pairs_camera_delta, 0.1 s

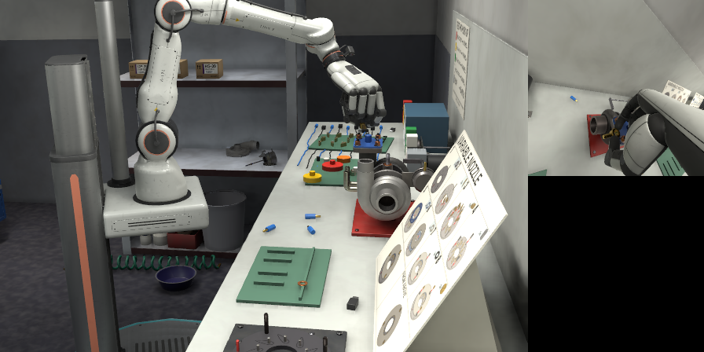R 278 -134 1812, 7 96 27, 66 16 -73, 6, tips 25 46 154, 25 84 156, 9 64 89, -15 61 79, -31 60 72. Base. Camera 1450, -3 -95 -30

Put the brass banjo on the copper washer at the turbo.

position x=+5 y=-6 z=-27 rotation rx=+0.0 ry=-14.0 rz=-5.4 grip=-6 thumb thumb_x=+1 thumb_y=+5 thumb_z=-2 index index_x=+1 index_y=-5 index_z=-3 middle middle_x=+0 middle_y=+0 middle_z=+0 ring ring_x=+0 ring_y=+1 ring_z=+0 little little_x=+1 little_y=-1 little_z=+0 | base forward=+0 left=+0 turn_left=+0.0
